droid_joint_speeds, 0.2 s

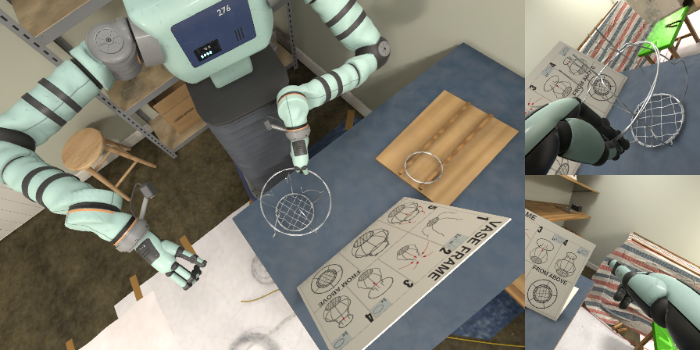R joints 68 82 -61 107 92 -48 62, 531 -246 1131, 9 36 -93, 99 9 13, 0, tips 54 80 67, 19 68 88, 4 70 93. L joints 38 34 -59 124 40 -101 94, 393 53 931, 13 -4 -99, -96 26 -14, 0, tips 11 -40 103, 20 -37 104, 2 -38 105. Torso joints 325. Base. Camera 663 -32 1652, -40 -3 -92, 40 89 -20

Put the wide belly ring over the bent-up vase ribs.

[0.01, 0.01, 0.00, 0.00, 0.01, -0.01, 0.00, 1.00, 0.000, 0.000, 0.000, 0.000, 0.000, 0.000, 0.000, 0.000, 0.000, -0.01, -0.02, -0.11, -0.17, -0.18, 0.22, -0.04, 1.00, 0.000, 0.000, 0.000, 0.000, 0.000, 0.000, 0.000, 0.000, 0.000, -0.005, 0.000, 0.000, 0.00]
